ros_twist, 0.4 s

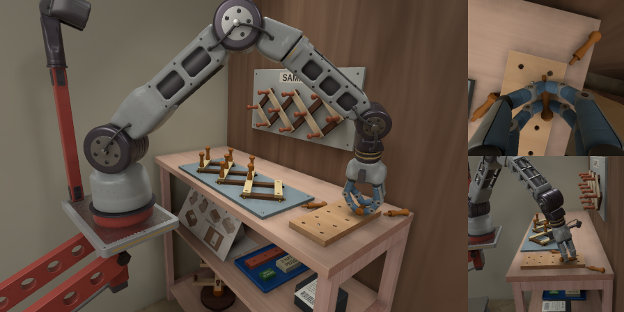R 761 -484 42, 25 2 -97, 11 -99 1, 0, tips 18 -7 143, 18 5 143, -18 11 145, -18 -11 146. Base. Camera 19 -700 371, 69 67 -28, 70 -71 2

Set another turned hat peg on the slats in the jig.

twist: {linear: {x: -0.006, y: 0.002, z: 0.004}, angular: {x: 0.08, y: -0.54, z: 0.00}}
gripper: {position: 0.000}
thumb: {thumb_x: 0.000, thumb_y: 0.000, thumb_z: 0.000}
index: {index_x: 0.000, index_y: 0.000, index_z: 0.000}
middle: {middle_x: 0.000, middle_y: 0.000, middle_z: 0.000}
ring: {ring_x: 0.000, ring_y: 0.000, ring_z: 0.000}
cmd_vel: {linear: {x: 0.000, y: 0.000}, angular: {z: 0.000}}
